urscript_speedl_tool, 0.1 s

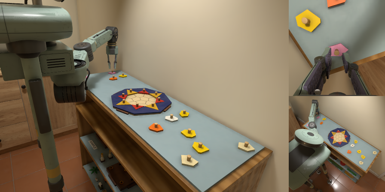R -221 389 1396, 0 100 0, -98 0 -21, 26. Base. Camera 457, 2 41 91, 100 -5 0

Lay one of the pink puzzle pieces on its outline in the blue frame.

speedl(in_tool([0.001, 0.000, 0.055, 0.00, 0.00, 0.18]), a=5)
rq_move(200)
set_base([0.000, 0.000, 0.00])
